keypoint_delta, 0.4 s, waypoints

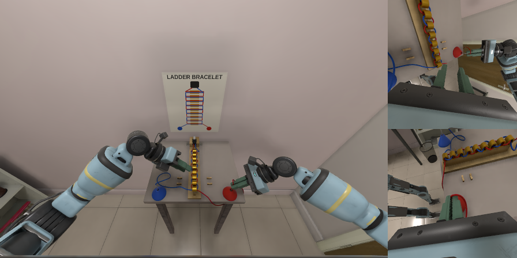R 174 542 268, -72 70 1, 1 0 100, 3. L -34 452 293, 71 71 0, 66 -66 -35, 26. Base. Head 0 40. Camera 621, 0 64 77, 100 0 0

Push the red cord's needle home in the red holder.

R499501500502502479502502521 L500501500500500501500500500
